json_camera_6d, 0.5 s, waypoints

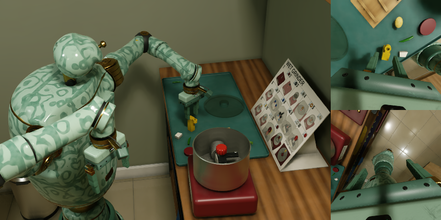R -150 182 1097, 7 82 56, -60 49 -64, 110. L 114 18 1722, 5 82 57, -74 41 -54, 40. Base. Camera 1091, -6 -82 -57
{"right": {"position": [-0.150, 0.182, 1.097], "rotation": [0.797, 0.295, -0.526, -0.600, 0.486, -0.636], "gripper": 0.110}, "left": {"position": [0.114, 0.018, 1.722], "rotation": [0.676, 0.392, -0.624, -0.736, 0.411, -0.538], "gripper": 0.040}, "base": [0.000, 0.000, 0.000]}

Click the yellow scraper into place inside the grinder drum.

{"right": {"position": [-0.150, 0.182, 1.097], "rotation": [0.797, 0.295, -0.527, -0.600, 0.486, -0.636], "gripper": 0.110}, "left": {"position": [0.117, 0.053, 1.748], "rotation": [0.675, 0.389, -0.627, -0.736, 0.411, -0.537], "gripper": 0.040}, "base": [0.000, 0.000, 0.000]}
